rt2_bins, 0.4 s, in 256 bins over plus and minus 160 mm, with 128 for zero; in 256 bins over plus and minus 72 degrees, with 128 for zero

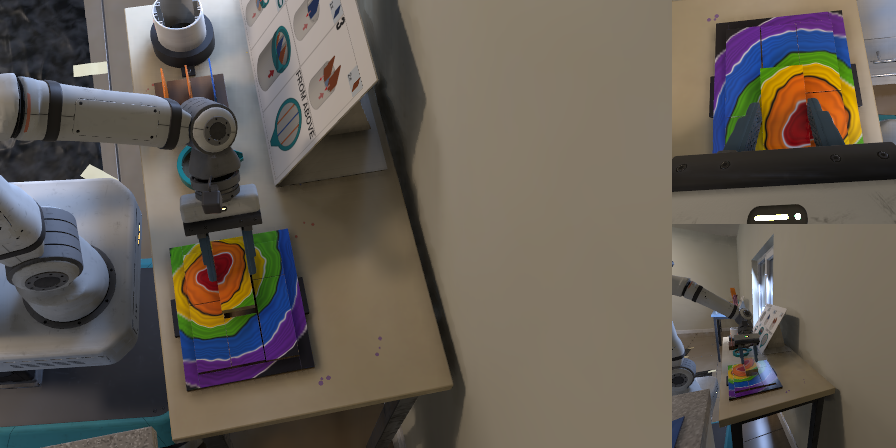R 367 -84 58, 9 -65 -76, -99 -12 -1, 48. Camera 446 -528 1138, 7 42 -90, 100 -8 4

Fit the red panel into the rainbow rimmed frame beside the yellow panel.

0 128 128 127 128 128 128 167
